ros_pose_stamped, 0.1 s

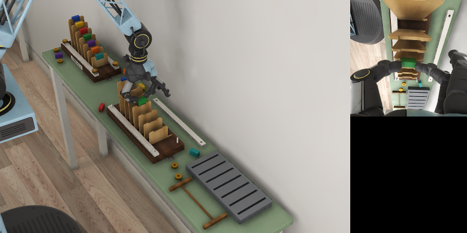R 585 -89 164, 0 0 -100, 100 7 0, 29, tips 0 -28 159, 30 101 173, 0 24 160, -30 101 173. Base. Camera -60 -1420 1284, 40 66 -63, 86 -51 0
pose: {position: {x: 0.5851, y: -0.0895, z: 0.1639}, orientation: {x: 0.683, y: 0.730, z: 0.001, w: 0.001}}
gripper: {position: 0.0287}
thumb: {thumb_x: 0.0000, thumb_y: -0.0279, thumb_z: 0.1587}
index: {index_x: 0.0303, index_y: 0.1012, index_z: 0.1731}
middle: {middle_x: 0.0000, middle_y: 0.0241, middle_z: 0.1602}
ring: {ring_x: -0.0303, ring_y: 0.1015, ring_z: 0.1733}
base: {forward: 0.0000, left: 0.0000, turn_left: 0.000}

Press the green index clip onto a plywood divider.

pose: {position: {x: 0.5848, y: -0.0896, z: 0.1601}, orientation: {x: 0.683, y: 0.730, z: 0.001, w: 0.001}}
gripper: {position: 0.0138}
thumb: {thumb_x: 0.0000, thumb_y: -0.0094, thumb_z: 0.1481}
index: {index_x: 0.0303, index_y: 0.0988, index_z: 0.1740}
middle: {middle_x: 0.0000, middle_y: -0.0029, middle_z: 0.1452}
ring: {ring_x: -0.0303, ring_y: 0.1002, ring_z: 0.1738}
